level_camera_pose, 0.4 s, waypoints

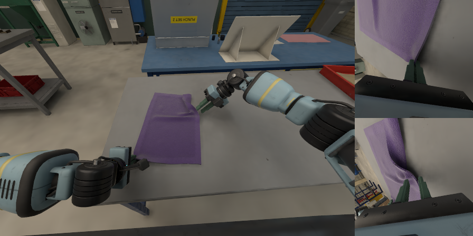R 117 442 456, -63 78 -2, 77 63 5, 24. L -169 458 205, 4 80 60, -4 60 -80, 3. Base. Head -3 48. Camera 480, 0 74 67, 100 0 0
R529610364437578498577563505024 L458615301504580560496560420003 B500500500 E500500

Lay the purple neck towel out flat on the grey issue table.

R530598367452587509588548506024
